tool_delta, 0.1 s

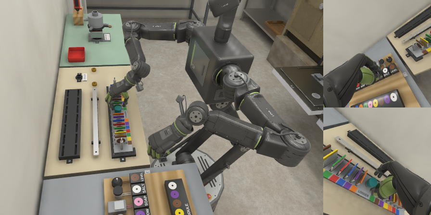R -130 861 940, -1 100 0, -98 -1 -20, 41, tips 15 18 125, 24 75 126, 6 74 125, -10 41 63, -22 39 57. L 55 741 571, -1 100 0, 96 1 28, 0, tips 15 -42 124, 24 -50 125, 6 -50 125, -10 -42 60, -22 -40 55. Base. Camera 947, 6 67 74, 100 -9 0

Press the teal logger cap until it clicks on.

R500500499500500500499t500500500i500500500m500500500r500500502l501499502 L500500500t500498499i499501500m500501499r500500500l500500500 B500500500
